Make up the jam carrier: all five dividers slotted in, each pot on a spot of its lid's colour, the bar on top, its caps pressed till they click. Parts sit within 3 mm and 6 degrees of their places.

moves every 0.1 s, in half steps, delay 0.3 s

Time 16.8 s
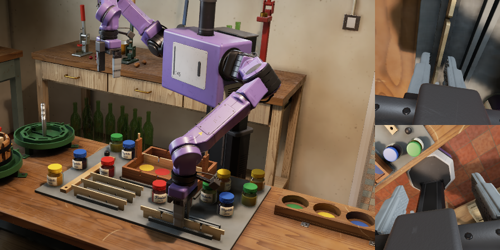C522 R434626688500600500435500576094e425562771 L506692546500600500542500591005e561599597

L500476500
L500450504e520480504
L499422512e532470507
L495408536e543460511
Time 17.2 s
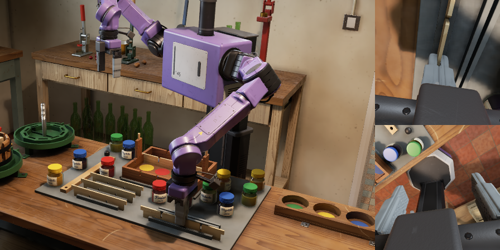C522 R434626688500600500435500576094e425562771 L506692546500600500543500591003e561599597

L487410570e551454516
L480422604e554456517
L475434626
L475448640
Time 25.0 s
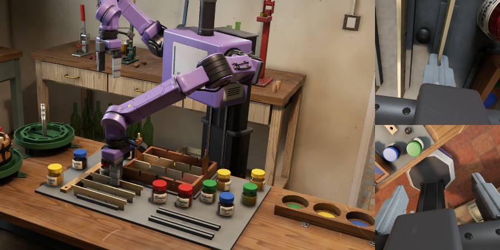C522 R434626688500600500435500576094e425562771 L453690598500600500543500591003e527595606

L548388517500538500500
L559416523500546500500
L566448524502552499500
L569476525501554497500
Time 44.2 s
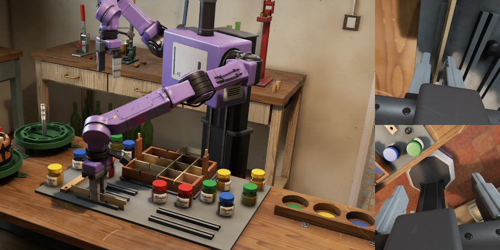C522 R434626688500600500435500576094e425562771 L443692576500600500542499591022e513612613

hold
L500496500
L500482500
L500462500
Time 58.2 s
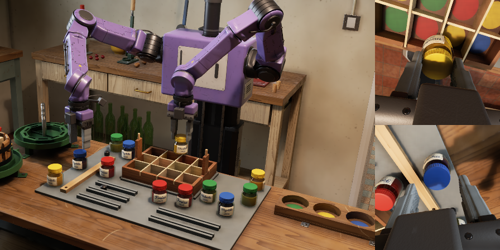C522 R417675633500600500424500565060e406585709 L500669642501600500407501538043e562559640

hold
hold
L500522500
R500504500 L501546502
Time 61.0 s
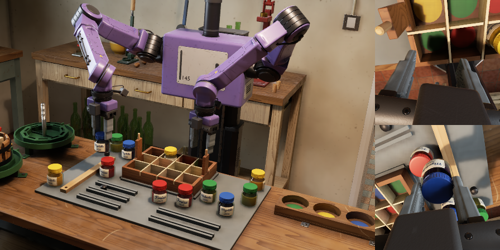C522 R440664626500600500418500557043e412579701 L525673629499600500430499571060e585562632

R639522461499484498500 L646508440499552498500e660564544
R635526463499484498500 L645508441499552498500e650572556
R623526466499486498500 L632508447499548498500e630574561
R606522472499488498500 L612508456499542498500e601568556
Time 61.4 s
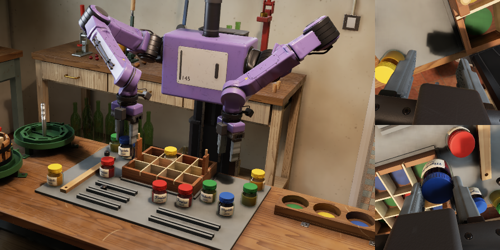C522 R461665621499600500413499550043e422578690 L547674620499600500451500587060e610568634

R573514481 L577506471501528497500e565548540
hold
hold
R502500499 L505500497
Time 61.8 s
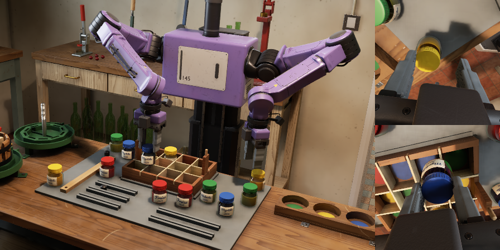C522 R480668616500600500410500544043e432581679 L566675612499600500474500597060e632579643

hold
hold
hold
hold
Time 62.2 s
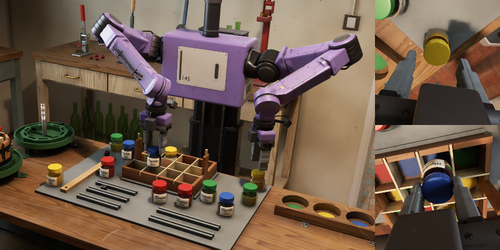C522 R483669615500600500410500543043e435582676 L569675611500600501478500598060e636583645

R498522501
R497546499 L500504500
R499566498 L500526500
R499568498 L502550499
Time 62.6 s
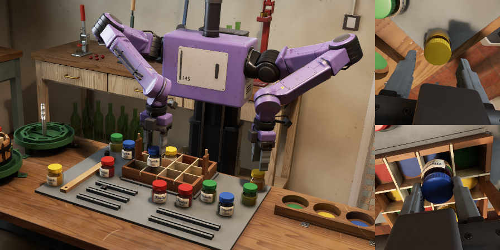C522 R483670615500600500410500543043e435582676 L569675611500600500478500598060e636583645

R500556500 L502556499
R500538500 L500548500
hold
R501508502 L499514503
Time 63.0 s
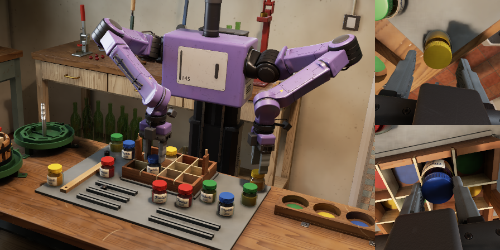C522 R483679614500600500410500543043e436588674 L570681610500600501478499598060e635584643

hold
R501502502500498500510 L501502502498500501460
R501502502503500501508 L500500500500500500460
L500500500500500500460
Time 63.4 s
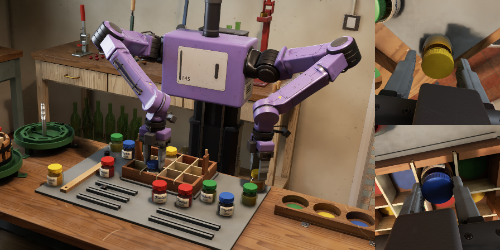C522 R483682614500600500410500543043e436589673 L570684611500600500478500598060e633585641

R500500500500500500500 L500500500500500500490
R498496501 L500494500500500500490e505508502
R492474502 L500468500500500500490
R479452503 L497434499500502500500
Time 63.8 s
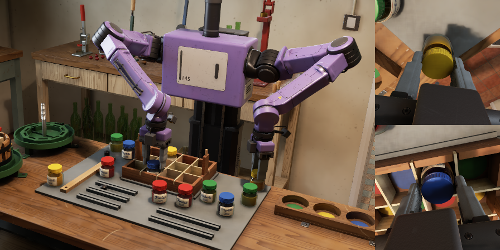C522 R483682614500600500410500543051e436589673 L570684611500600500478500598043e634585641

R446448508 L487400501
R410460516e451468545 L473380504500506500500e499452531
R380478521 L445376506500512500500e475440512
R366492521500500500509 L417382508500518500500e448432493
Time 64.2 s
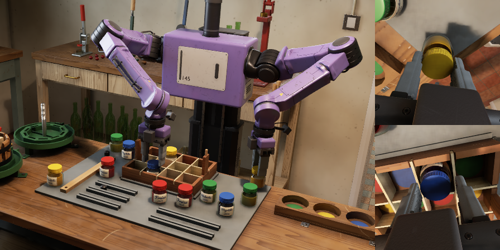C522 R481678614500600500409500542051e435587674 L570679610500600500478500598043e635585643

R363500522 L396392509500522500500e427424481
R364506522 L386398511500524500500e415426478
R377504520 L382400513500526500500
R394504519 L379402515501526502500
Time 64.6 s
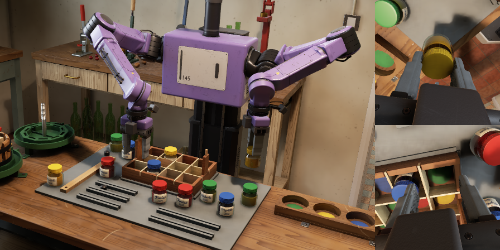C522 R462675618500600500409500542060e424583684 L560659611500600500486500599043e630573645

R429502513 L374412515501528502500
L367428514501528502500
L361454514501530502500e384468470
L363482514501530502500e381484463
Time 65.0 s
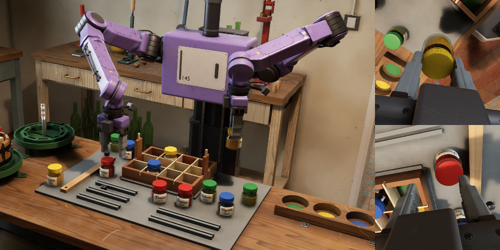C522 R445675620500600500409500542060e417584691 L542645613501600500499500600043e616563642

L389534512501524502500e398506457
L424582507499516503500e419524454
R500500500 L458620504e440538453
L483638501499504503500
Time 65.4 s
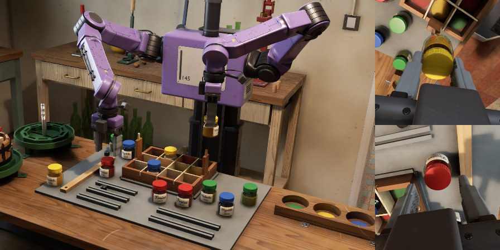C522 R443675621500600500409500542060e416584692 L523640615501600500514500599043e598559638

L496634500
L501618502
L501580502
L501546502
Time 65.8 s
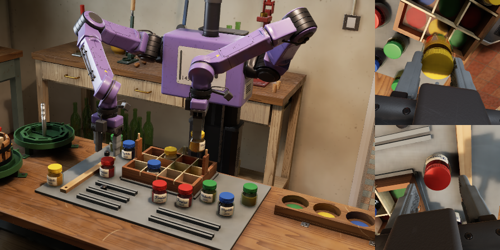C522 R443675621500600500409500542060e416584692 L517656615500600500517500598043e591563632

hold
hold
hold
hold
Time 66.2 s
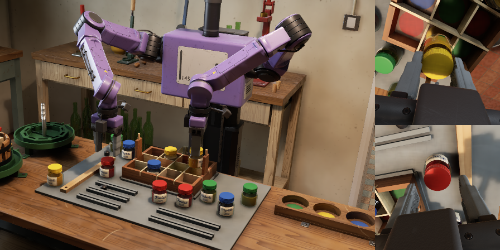C522 R443675621500600500409500542060e416584692 L517669615500600500518500598043e587567628

L500522500
R500504500 L500544500e486524484
R500526500 L500564500
R500550500 L500568500
R501558502 L500556500
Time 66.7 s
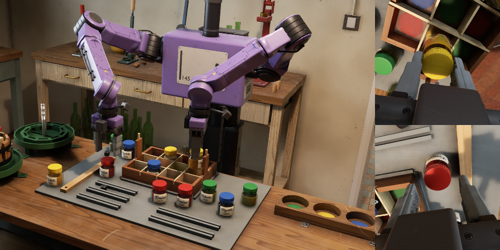C522 R443675621500600500409500542060e416584692 L517670615500600500518500598043e586568628

R499548503 L500538500
R501528502500500500500 L501520502
hold
L501502502
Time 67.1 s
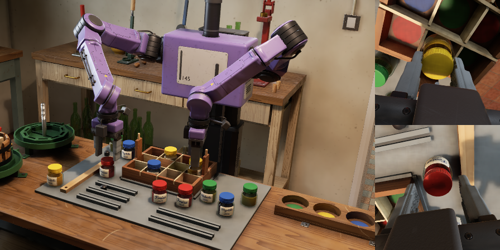C522 R443682621500600500409500542060e416588690 L517680615500600500518500598043e582573624

R500502500500500500460 L500502500500500500510
R500502500500500500460 L500502500500500500508
R500500500500500500460
R498500501500500500490 L500500500
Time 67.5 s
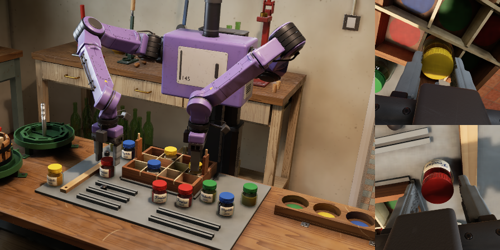C522 R443684621500600500409500542058e417588689 L518682615500600500518500598043e582573624

R500496500500500500490 L500494500
R500472500500500500490 L500466500
R503440501 L501432497
R516404501 L506394489e545462525
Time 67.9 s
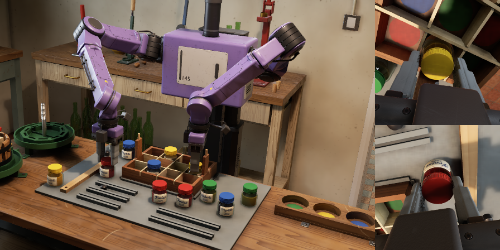C522 R443684621500600500409500542043e416588689 L518682615500600500518500598051e582574624

R534382506 L515374475e557462528
R565390511 L527382450
R592408517 L539408422502500499509
R616436521 L551456397
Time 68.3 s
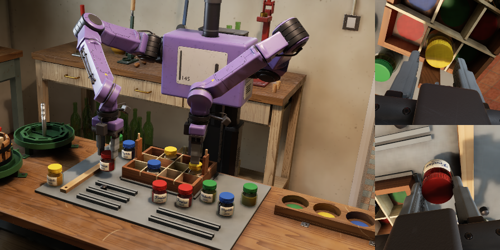C522 R445673621500600500409500542043e417583692 L518670614500600500518500598051e587569627

R629458521 L559502380
R639474523 L562538374
R642484524 L564558373e520562467
R640502525 L564566373e513568465
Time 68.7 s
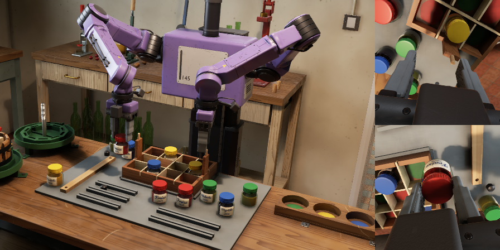C522 R457662623500600500409500542043e420577692 L523659603500600500518500598060e594567629

R628522524 L563568375e508570465
R602546519 L558564384
R569560512 L551556401
R537552507 L534538431
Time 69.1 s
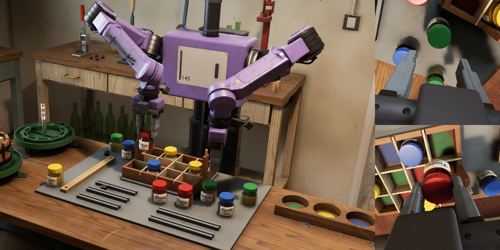C522 R478660627499600500409499542043e427574687 L532667584500600501518499598060e597576624

L519522460
R505514502
hold
R501500502 L500500500
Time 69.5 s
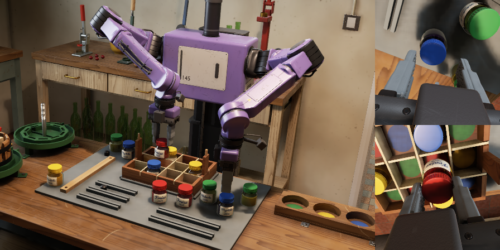C522 R489668628500600500409499542043e433577680 L540675569500600501517499598060e597584620

hold
R500502500
R500522500 L500500500498500501500
R499544503 L498502501
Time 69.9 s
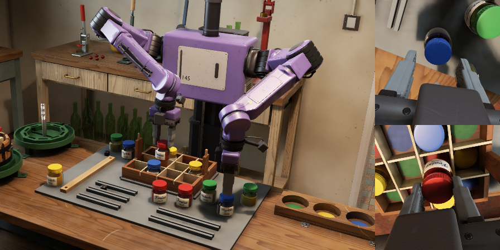C522 R489669629500600500409500542043e434578680 L540675568500600501518499598060e596586620

R499562503 L499526503
R500568500 L496550502
R500556500 L497558504
R500538500 L498548501
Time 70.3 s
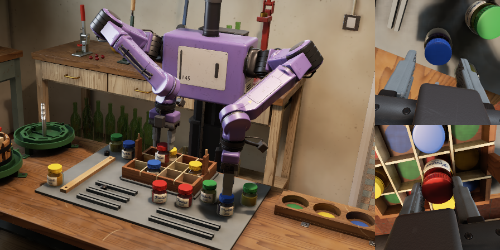C522 R489673629500600500409500542043e434579679 L540675568500600500518500598060e596585620

R500520500 L500528500
hold
R501502502
R501504502500500500510 L500502500500500500460
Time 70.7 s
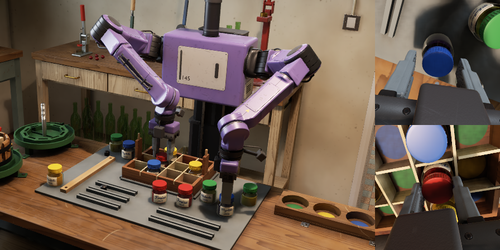C522 R489682628500600500409500542043e434584676 L540684568500600500517500598060e594589618

R501504502500500500508e504496500 L500500500500500500460
R500502500 L498500501500500500460
L498500501500500500490
R500494500 L498494501500500500490
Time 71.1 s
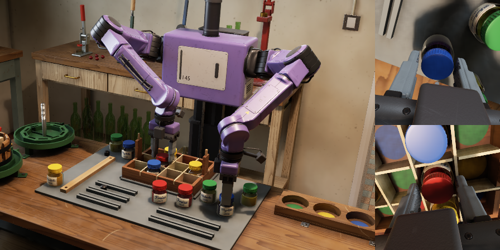C522 R489682629500600500409500542053e435584676 L540684568500600500518500598043e594589618

R498472505 L498466501500500500490
R493446514 L495432504
R483426539 L484398514e514452520
R470420567 L469380532e508444523
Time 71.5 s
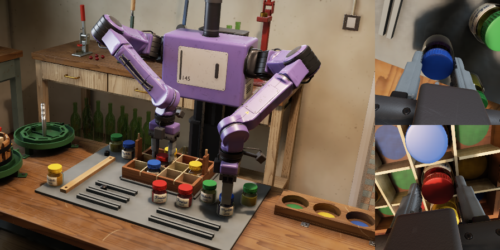C522 R489682629500600500409500542051e435584676 L540684569500600500517500598043e594589618

R452432591 L442390556e493442523
R436452603 L420414575e474444521
R420482602 L401448591e456456514
R407510594 L392474599
